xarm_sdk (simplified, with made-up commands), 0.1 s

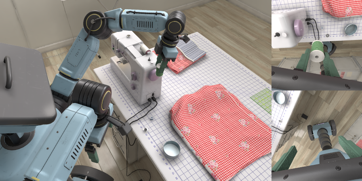R 289 42 385, 0 0 -100, 0 -100 0, 110. L 393 453 352, -17 -9 -98, 46 -89 0, 34. Camera 458 -229 958, -16 64 -75, 97 25 1
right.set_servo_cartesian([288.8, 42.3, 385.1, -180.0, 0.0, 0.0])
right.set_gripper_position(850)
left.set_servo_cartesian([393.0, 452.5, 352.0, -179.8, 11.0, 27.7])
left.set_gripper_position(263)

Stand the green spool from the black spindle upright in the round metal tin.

right.set_servo_cartesian([288.8, 43.0, 385.2, -180.0, 0.0, 0.0])
left.set_servo_cartesian([417.1, 413.3, 324.9, -180.2, 11.1, 34.7])
left.set_gripper_position(212)
